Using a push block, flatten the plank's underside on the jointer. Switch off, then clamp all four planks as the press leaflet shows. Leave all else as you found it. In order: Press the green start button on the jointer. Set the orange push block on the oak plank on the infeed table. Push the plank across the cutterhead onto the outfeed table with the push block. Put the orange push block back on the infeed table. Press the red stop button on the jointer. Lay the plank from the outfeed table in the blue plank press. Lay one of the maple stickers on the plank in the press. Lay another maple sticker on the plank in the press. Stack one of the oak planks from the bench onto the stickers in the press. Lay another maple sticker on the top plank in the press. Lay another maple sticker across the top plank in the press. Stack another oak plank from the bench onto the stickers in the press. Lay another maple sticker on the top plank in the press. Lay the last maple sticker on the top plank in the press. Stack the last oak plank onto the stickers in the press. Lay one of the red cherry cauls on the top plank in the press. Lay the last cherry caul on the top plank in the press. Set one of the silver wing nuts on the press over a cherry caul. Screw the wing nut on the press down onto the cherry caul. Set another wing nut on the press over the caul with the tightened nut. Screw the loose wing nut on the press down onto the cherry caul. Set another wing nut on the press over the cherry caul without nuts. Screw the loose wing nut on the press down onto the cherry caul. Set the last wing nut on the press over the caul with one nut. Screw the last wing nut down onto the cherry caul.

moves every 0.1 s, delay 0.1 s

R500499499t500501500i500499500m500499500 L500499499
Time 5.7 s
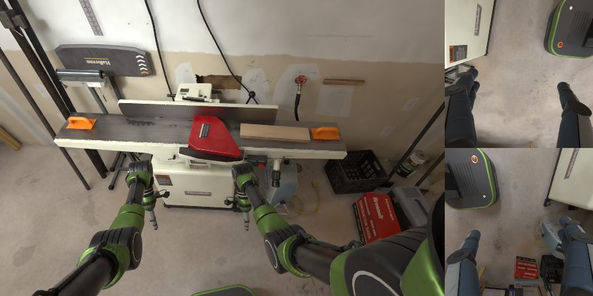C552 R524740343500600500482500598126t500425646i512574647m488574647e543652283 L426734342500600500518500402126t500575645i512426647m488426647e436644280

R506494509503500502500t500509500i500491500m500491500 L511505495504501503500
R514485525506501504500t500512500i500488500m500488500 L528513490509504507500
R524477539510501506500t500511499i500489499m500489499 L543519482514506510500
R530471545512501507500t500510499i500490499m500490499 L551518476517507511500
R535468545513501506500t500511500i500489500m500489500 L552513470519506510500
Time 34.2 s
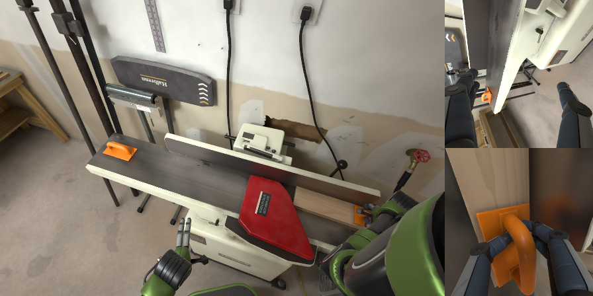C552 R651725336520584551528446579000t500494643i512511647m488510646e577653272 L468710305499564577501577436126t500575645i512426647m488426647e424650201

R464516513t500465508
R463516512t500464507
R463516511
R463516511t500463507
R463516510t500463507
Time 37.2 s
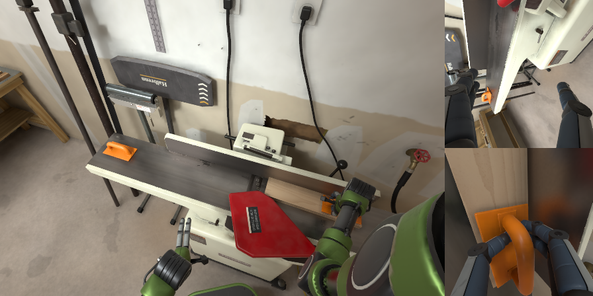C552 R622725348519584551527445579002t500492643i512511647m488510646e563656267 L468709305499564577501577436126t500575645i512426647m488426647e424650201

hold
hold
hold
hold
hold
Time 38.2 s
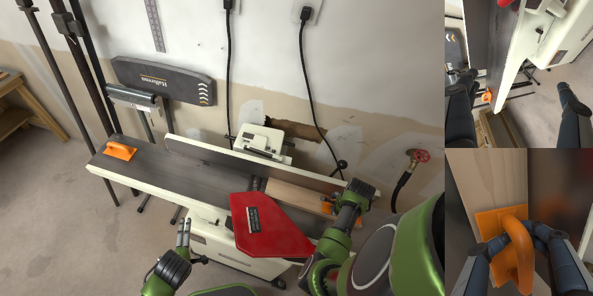C552 R622725348519584551527445579002t500492643i512511647m488510646e563656267 L468709305499564577501577436126t500575645i512426647m488426647e424650201

hold
hold
hold
hold
hold
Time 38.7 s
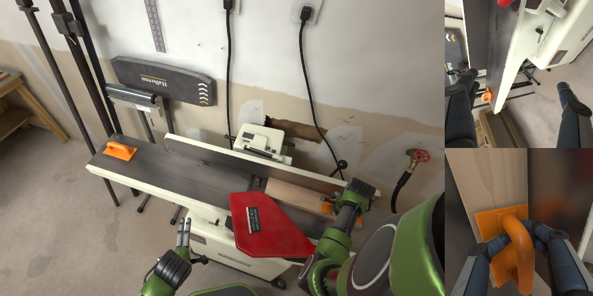C552 R622725348519584551527445579002t500492643i512511647m488510646e563656267 L468709305499564577501577436126t500575645i512426647m488426647e424650201

hold
hold
hold
hold
hold
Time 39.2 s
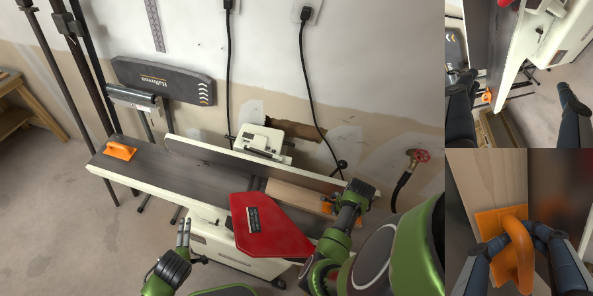C552 R622725348519584551527445579002t500492643i512511647m488510646e563656267 L468709305499564577501577436126t500575645i512426647m488426647e424650201

hold
hold
hold
hold
hold
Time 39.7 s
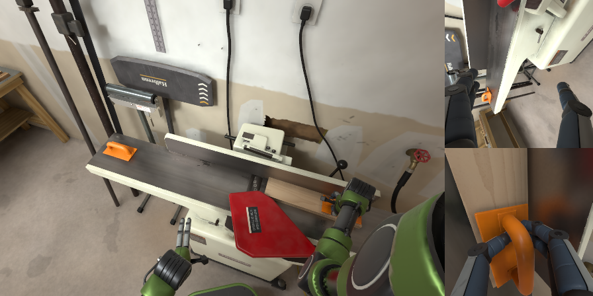C552 R622725348519584551527445579002t500492643i512511647m488510646e563656267 L468709305499564577501577436126t500575645i512426647m488426647e424650201

hold
hold
hold
hold
hold
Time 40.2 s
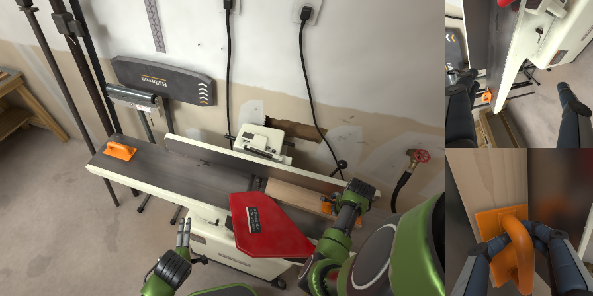C552 R622725348519584551527445579002t500492643i512511647m488510646e563656267 L468709305499564577501577436126t500575645i512426647m488426647e424650201

hold
hold
R491517501
R488517503
R486517504
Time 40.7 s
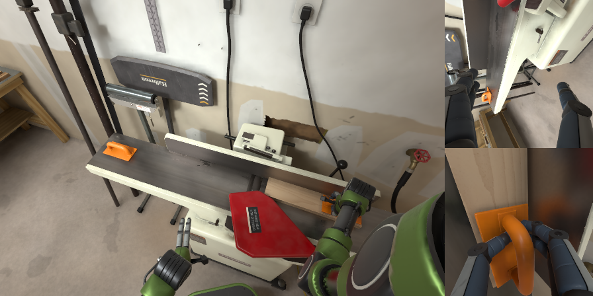C552 R622725348519584551527445579002t500492643i512511647m488510646e563656267 L468709305499564577501577436126t500575645i512426647m488426647e424650201

R485517505
R486517505
R486517506
R486517506
R486517506
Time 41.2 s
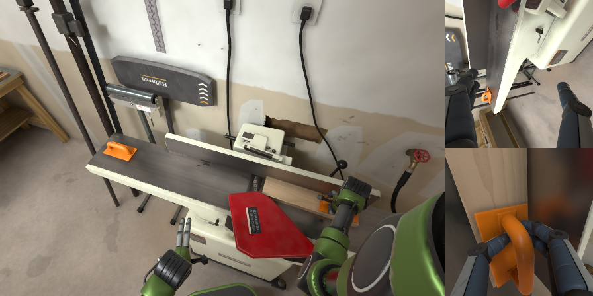C552 R619725350519584551527445579002t500491643i512511647m488510646e563657268 L468709305499564577501577436126t500575645i512426647m488426647e424650201

R486517506
R486517506
R485517506t500464507
R484517506
R483517505
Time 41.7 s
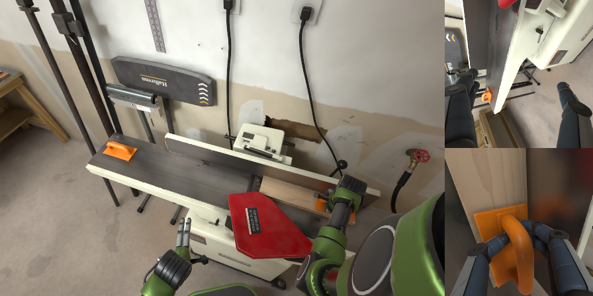C552 R616725352519584551527446579003t500491643i512511647m488510646e562657268 L468709305499564577501577436126t500575645i512426647m488426647e424650201

R483517505
R483517505
R483517504
R483517504
R483517504
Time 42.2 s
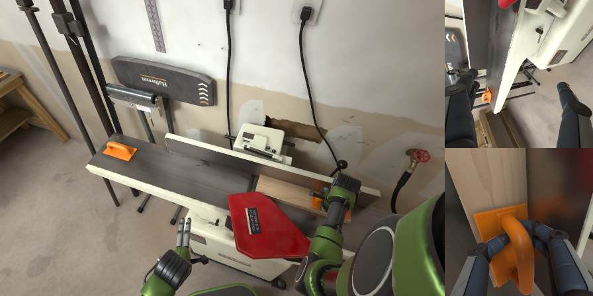C552 R612725353519584551527445579002t500491643i512511647m488510646e561657267 L468709305499564577501577436126t500575645i512426647m488426647e424650201

R482517504
R481517504
R481517504
R480517504
R480517504
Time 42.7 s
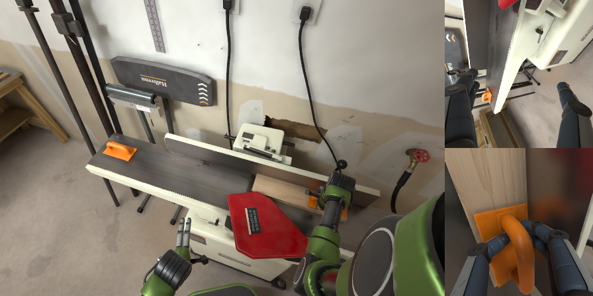C552 R608725355519584551527445579002t500491643i512511647m488510646e559657267 L468709305498564577501577436126t500575645i512426647m488426647e424650201

R480517504
R481517504
R481517504
R481517504
R480517504
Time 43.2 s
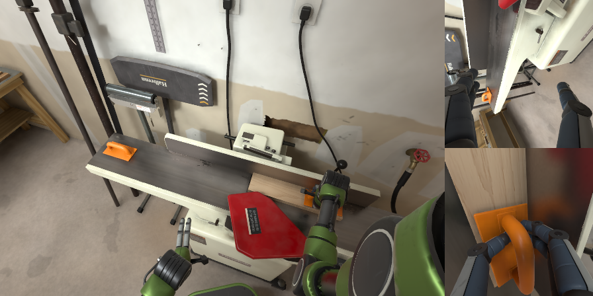C552 R604725356519584551527445579002t500491643i512511647m488510646e558657267 L468709305498564577501577436126t500575645i512426647m488426647e424650201

R480517505
R480517505
R481517505
R481517504
R481517504
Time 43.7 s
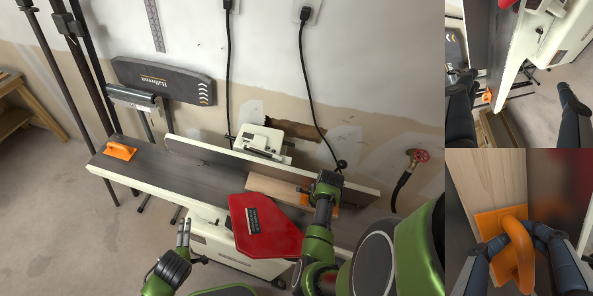C552 R599725358519584551528445579002t500491643i512511647m488510646e558657267 L468709305498564577501577436126t500575645i512426647m488426647e424650201

R481517504
R481517504
R481517504
R482517504
R482517504
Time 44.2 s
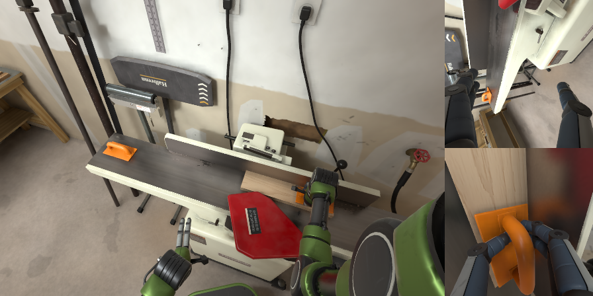C552 R595725359519584551528445579002t500491643i512511647m488510646e557657267 L467709305498564577501577436126t500575645i512426647m488426647e424650201

R482517504
R482517504
R484517503
hold
hold
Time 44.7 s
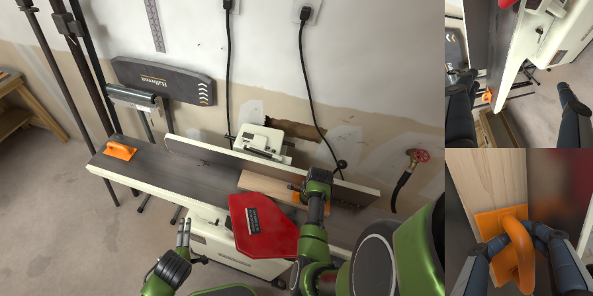C552 R591725361519584551528445579002t500491643i512511647m488510646e556657267 L467709305498564577501577436126t500575645i512426647m488426647e424650201

hold
hold
hold
hold
hold
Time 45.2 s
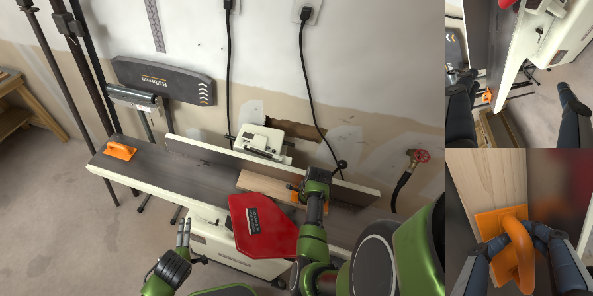C552 R590725361519584551528445579002t500491643i512511647m488510646e557657267 L468709305499564577501577436126t500575645i512426647m488426647e424650201

hold
R491517501
R487516502
R483516504
R481516505
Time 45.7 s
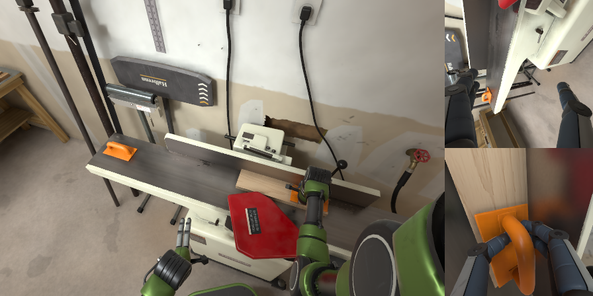C552 R589725361519584551528445579002t500491643i512511647m488510646e556657267 L468709305498564577501577436126t500575645i512426647m488426647e424650201

R479516505
R478516505
R477516506
R477516506
R477516506
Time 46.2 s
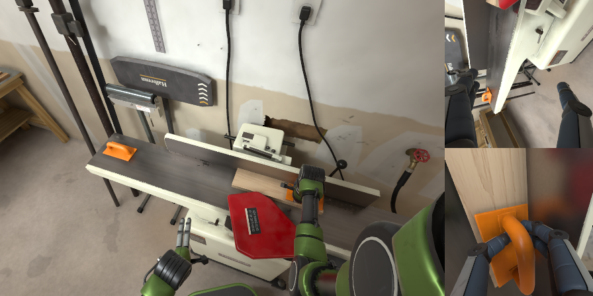C552 R584725363519584551528445579002t500491643i512511647m488510646e555657267 L467709305498564577501577436126t500575645i512426647m488426647e423650201

R477516506
R477516506
R478516506
R478516506
R478516506
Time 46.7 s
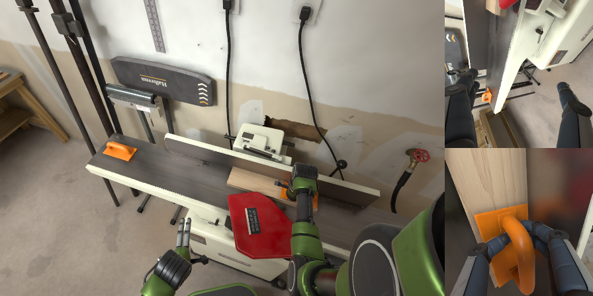C552 R578725365519584551528445579002t500491643i512511647m488510646e555657268 L467709305498564577501577436126t500575645i512426647m488426647e423650201

R477516506
R477516506
R477516506
R478516506
R478516505
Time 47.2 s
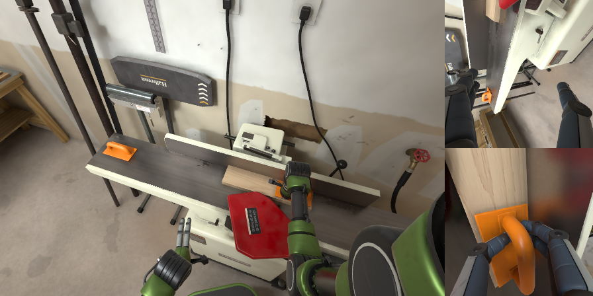C552 R572725367519584551528446579002t500491643i512511647m488510646e554657269 L467709305498564577501577436126t500575645i512426647m488426647e423650201

R478516505
R478516506
R478516506
R478516506
R478516506
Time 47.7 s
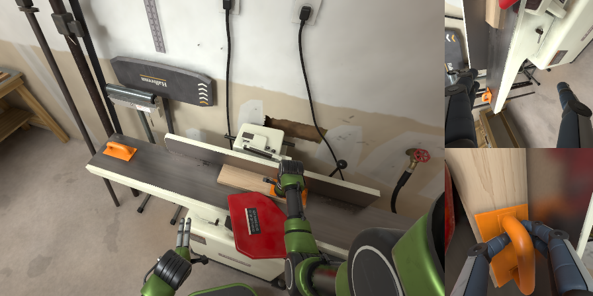C552 R566725369519584551528446579002t500492643i512511647m488510646e553657271 L467709305498564577501577436126t500575645i512426647m488426647e423650202

R478516506
R478516506
R478516506
R478516506
R478516506
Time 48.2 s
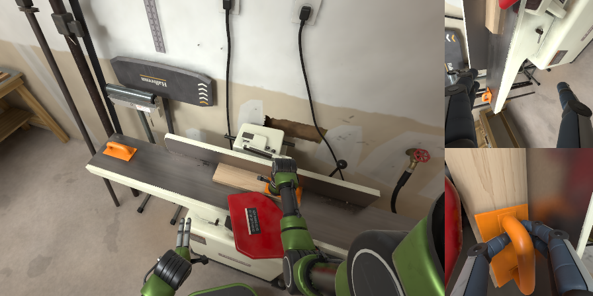C552 R560725372519584551528445579002t500492643i512511647m488510646e552656273 L467709305498564577501577436126t500575645i512426647m488426647e423650202

R478516505
R478516505
R478516505
R478516506
R478516506
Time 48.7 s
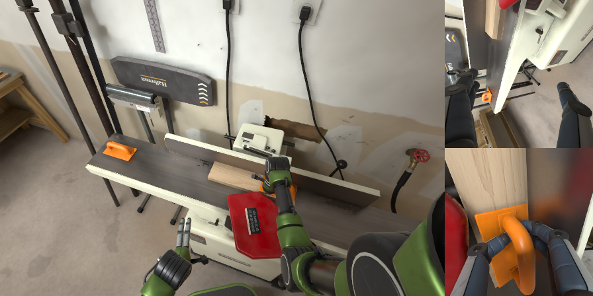C552 R555725373519584551528446579002t500492643i512511647m488510646e551656275 L467709305498564577501577436126t500575645i512426647m488426647e423650201

R478516506
R478516506
R478516506
R478516506
R478516506
